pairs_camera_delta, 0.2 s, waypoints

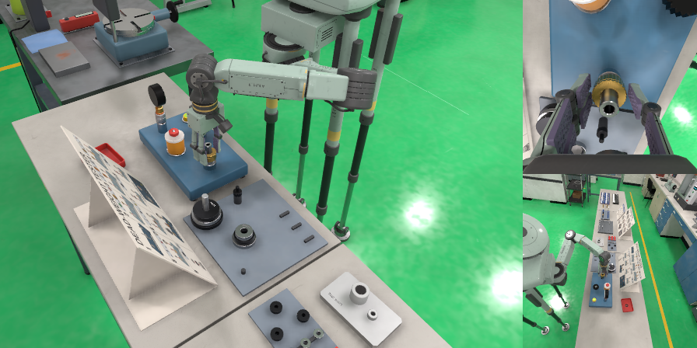R -143 -61 1225, -2 72 69, 68 -50 54, 48. Base. Camera 908, 2 -72 -70

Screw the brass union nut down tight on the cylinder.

position x=+0 y=+0 z=+0 rotation rx=-0.1 ry=+3.9 rz=+3.8 grip=-13 | base forward=+0 left=+0 turn_left=+0.0
